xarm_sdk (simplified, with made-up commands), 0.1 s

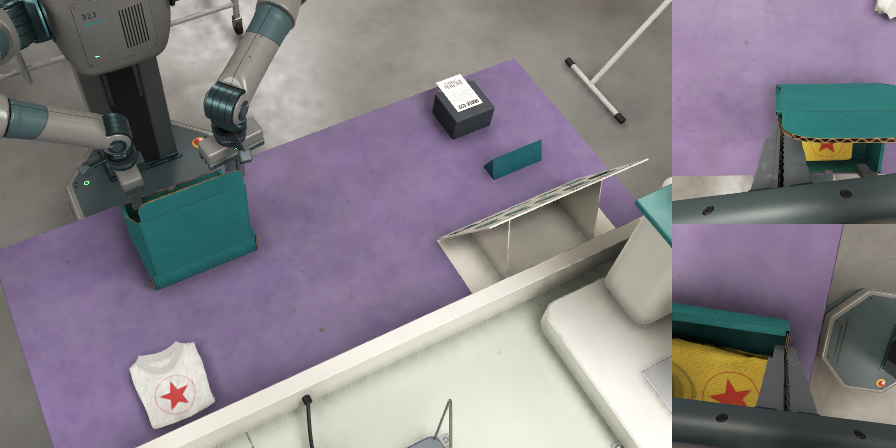R 503 -117 54, 0 1 -100, -100 0 0, 3. L 681 85 230, 0 0 -100, 13 -99 0, 2. Base. Camera 1698 -226 1669, -48 27 -84, 45 89 2
right.set_servo_cartesian([503.2, -117.3, 54.4, -179.9, 0.3, -90.0])
right.set_gripper_position(17)
left.set_servo_cartesian([681.3, 84.5, 230.3, -179.9, -0.1, 7.6])
left.set_gripper_position(15)
base.move(0.0, 0.0, 0.0)

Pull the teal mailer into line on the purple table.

right.set_servo_cartesian([503.2, -117.2, 53.7, -179.9, 0.1, -89.6])
right.set_gripper_position(0)
left.set_servo_cartesian([684.1, 76.6, 230.3, -179.8, 0.0, 19.6])
left.set_gripper_position(3)
base.move(0.0, 0.2, 0.0)
